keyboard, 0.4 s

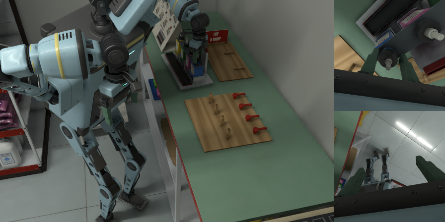R -140 662 747, 0 100 0, -56 0 -83, 110. L 156 942 1464, 0 100 0, 55 0 84, 45. Base. Camera 1091, 0 67 75, 100 0 0

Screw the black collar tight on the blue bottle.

L> r3 s1 q41
